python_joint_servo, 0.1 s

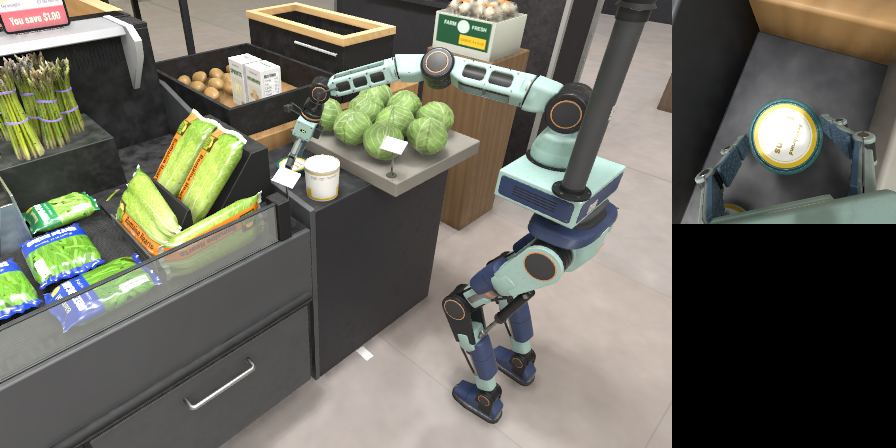R joints -14 79 42 39 134 -51 7, 731 370 825, 30 21 -93, 57 -82 0, 115. Torso joints 353. Camera -410 1216 1584, 60 -55 -58, -67 -74 0
arm.servo_j([-0.248, 1.381, 0.729, 0.676, 2.337, -0.883, 0.120])
arm.gripper.move(0.115)
torso.move(0.353)

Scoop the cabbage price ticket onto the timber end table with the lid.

arm.servo_j([-0.233, 1.328, 0.735, 0.729, 2.337, -0.895, 0.143])
arm.gripper.move(0.105)
